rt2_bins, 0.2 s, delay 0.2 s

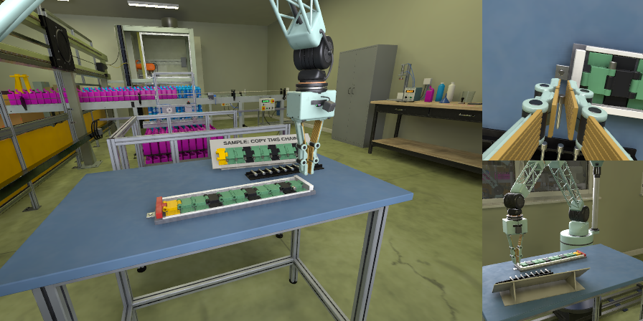R 450 -720 69, 2 -2 -100, -1 100 -2, 9. Camera -152 -304 324, 91 -29 -31, -31 -95 -3

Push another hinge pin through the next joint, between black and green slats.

0 100 155 122 128 128 128 254
